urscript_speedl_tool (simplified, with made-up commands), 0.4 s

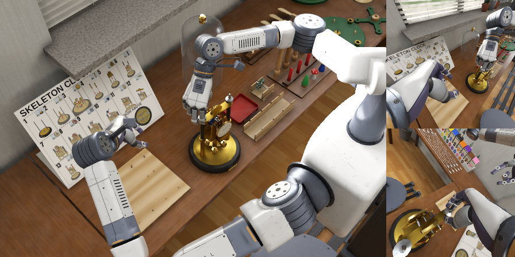R 5 1060 816, 0 100 -1, -34 0 -94, 21, tips 15 29 125, 24 66 126, 6 65 126, -10 40 66, -21 39 60. L -164 959 667, 54 82 19, 34 0 -94, 21, tips 16 -22 124, 15 -72 126, 6 -43 74, -10 -40 66, -22 -39 59. Base. Camera 1322, -2 81 59, 100 2 0

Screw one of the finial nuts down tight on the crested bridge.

right: speedl(in_tool([0.001, 0.002, 0.002, 0.00, 0.01, -0.09]), a=5)
right: rq_move(245)
right: set_thumb([0.003, 0.027, -0.011])
right: set_index([-0.002, -0.013, -0.005])
right: set_middle([0.000, -0.013, -0.007])
right: set_ring([0.000, 0.000, -0.005])
right: set_little([0.001, 0.001, -0.007])
left: speedl(in_tool([0.000, 0.000, 0.000, 0.00, 0.00, 0.00]), a=5)
left: rq_move(199)
left: set_thumb([0.000, 0.000, 0.000])
left: set_index([0.000, 0.000, 0.000])
left: set_middle([0.000, 0.000, 0.000])
left: set_ring([0.000, 0.000, 0.000])
left: set_little([0.000, 0.000, 0.000])
set_base([0.000, 0.000, 0.000])
